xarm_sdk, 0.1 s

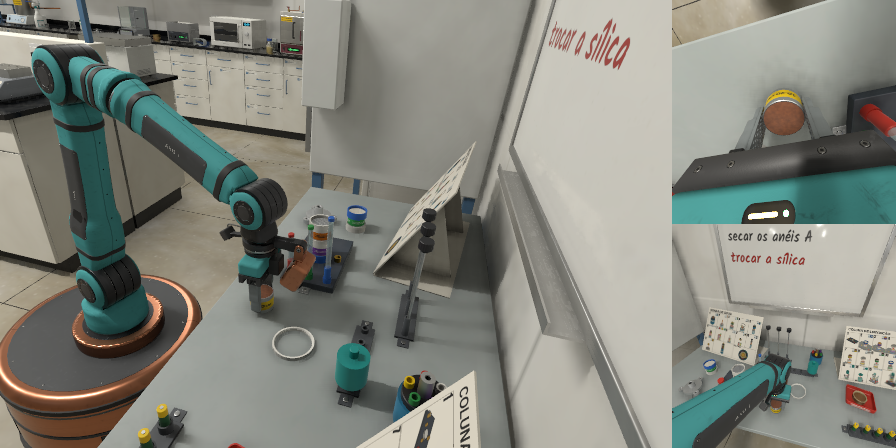R 615 -194 25, 0 0 -100, 7 100 0, 50. Camera 855 -831 588, -12 87 -49, 98 18 7
arm.set_servo_cartesian([614.7, -194.1, 25.1, 179.9, 0.0, 175.7])
arm.set_gripper_position(383)

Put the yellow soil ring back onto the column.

arm.set_servo_cartesian([614.8, -194.7, 46.7, 179.9, 0.1, 175.7])
arm.set_gripper_position(344)
